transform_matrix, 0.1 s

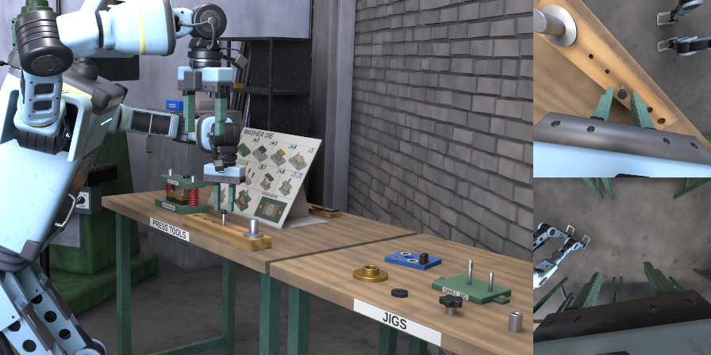R 429 -455 369, 0 -1 -100, 73 -68 1, 74. L 471 113 86, 0 0 -100, -91 41 0, 31. Base. Camera 470 -1898 514, 6 98 -17, 100 -6 2
right matrix: 0.683 0.730 0.000 0.429 0.730 -0.683 -0.008 -0.455 -0.005 0.006 -1.000 0.369; gripper: 0.074
left matrix: -0.406 -0.914 -0.001 0.471 -0.914 0.406 0.002 0.113 -0.002 0.002 -1.000 0.086; gripper: 0.031
base: 0.000 0.000 0.000

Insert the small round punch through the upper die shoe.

right matrix: 0.683 0.730 0.000 0.429 0.730 -0.683 -0.008 -0.455 -0.006 0.005 -1.000 0.369
left matrix: -0.410 -0.912 -0.001 0.471 -0.912 0.410 0.002 0.113 -0.001 0.002 -1.000 0.081
